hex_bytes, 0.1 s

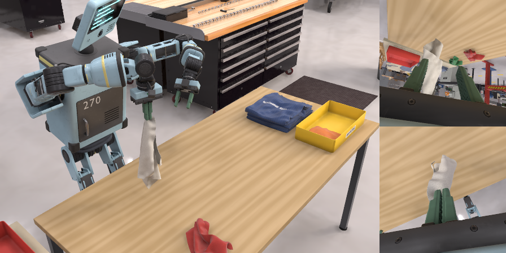R -176 721 1304, -2 100 0, -84 -2 -54, 2. L -54 839 1618, -26 68 -69, 94 1 -35, 50. Base. Camera 1138, -1 51 86, 100 2 0

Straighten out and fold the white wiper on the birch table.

800800800800800800FFF8008008008008008008D2800800800
